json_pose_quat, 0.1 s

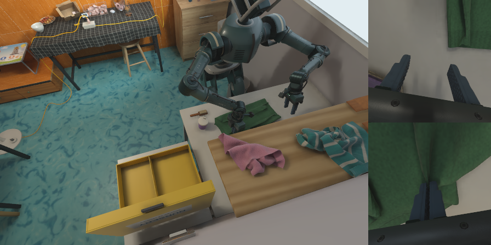R 461 -235 786, 17 -1 -99, 99 0 17, 3. L 505 102 883, 35 3 -94, -90 28 -33, 60. Base. Camera 783 -693 1730, -47 18 -86, 41 91 -3
{"right": {"position": [0.461, -0.235, 0.786], "rotation": [0.063, 0.704, 0.705, 0.058], "gripper": 0.003}, "left": {"position": [0.505, 0.102, 0.883], "rotation": [0.152, -0.591, 0.787, -0.094], "gripper": 0.060}, "base": [0.000, 0.000, 0.000]}

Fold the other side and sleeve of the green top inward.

{"right": {"rotation": [0.062, 0.704, 0.705, 0.062], "gripper": 0.000}, "left": {"position": [0.520, 0.084, 0.877], "rotation": [0.165, -0.533, 0.826, -0.083]}}
